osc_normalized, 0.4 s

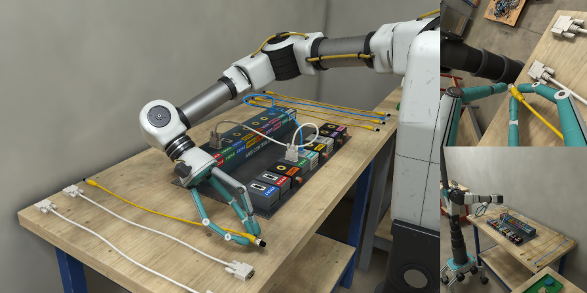R 298 56 57, -78 0 -63, 63 -1 -78, 17, tips 0 -18 200, 12 7 202, -12 7 201. Base. Camera -21 609 532, 53 -74 -41, -82 -58 0

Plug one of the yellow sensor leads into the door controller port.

[0.000, -0.006, 0.002, 0.000, 0.000, 0.000, 0.98, 0.000, 0.000, 0.000, 0.000, 0.000, 0.000, 0.000, 0.000, 0.000, 0.000, 0.000, 0.000]
